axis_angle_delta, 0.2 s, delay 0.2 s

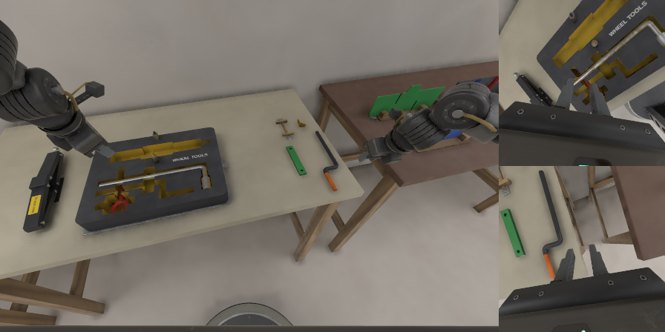R 584 -377 87, 40 7 -91, 14 -99 -1, 28. L 499 361 219, 37 8 -93, -61 -73 -31, 30. Base. Head 0 50. Camera 127 0 598, 64 0 -77, 0 -100 0

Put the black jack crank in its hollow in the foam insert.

right position: 4.7 6.2 -3.0; rotation: -0.30 0.54 0.79 4.7
left position: 0.0 0.0 0.0; rotation: -0.65 0.75 -0.12 0.1
